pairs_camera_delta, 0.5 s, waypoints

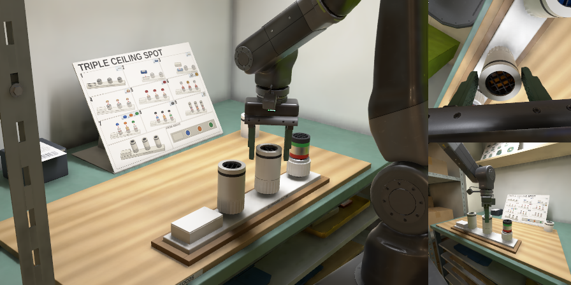R 119 25 1170, -1 93 36, -100 -4 7, 63. Base. Camera 574, 1 -93 -36

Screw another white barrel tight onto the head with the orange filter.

position x=+0 y=+0 z=+0 rotation rx=+0.3 ry=-1.9 rz=-0.7 grip=-14 | base forward=+0 left=+0 turn_left=+0.0
